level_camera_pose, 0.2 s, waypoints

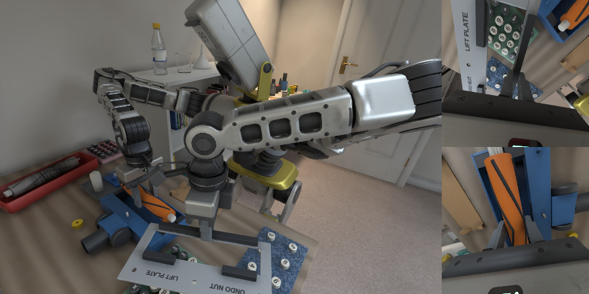R -198 422 479, 1 100 0, -63 0 -77, 40. L -16 349 305, 0 100 0, 18 0 98, 11. Base. Camera 483, 1 47 88, 100 -3 0
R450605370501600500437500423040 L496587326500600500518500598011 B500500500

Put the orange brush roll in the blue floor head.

R450609370500600500437500422030 L496587326500600500518500598000
